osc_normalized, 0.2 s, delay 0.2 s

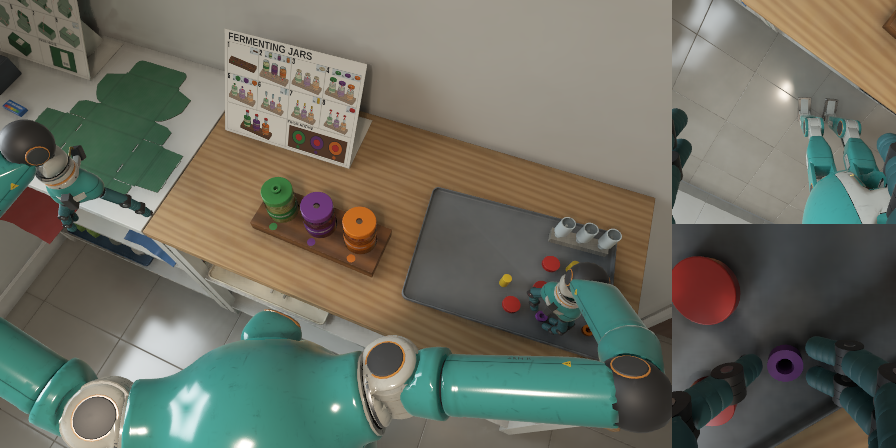R 165 -630 25, 0 1 -100, -89 -46 -1, 30, tips 0 -24 146, 12 23 146, -12 23 146. L 397 272 341, 0 0 -100, 0 -100 0, 126, tips 0 75 145, 12 -74 147, -12 -74 147. Base. Camera -73 -181 1088, 46 1 -89, -11 -99 -7

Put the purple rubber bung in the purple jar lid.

[0.000, 0.000, 0.000, 0.000, 0.000, 0.000, 0.63, 0.000, 0.001, 0.000, 0.000, -0.001, 0.000, 0.000, -0.001, 0.000, 0.000, 0.000, 0.000, 0.000, 0.000, 0.000, -1.00, 0.000, 0.000, 0.000, 0.000, 0.000, 0.000, 0.000, 0.000, 0.000, 0.000, 0.000, 0.000]
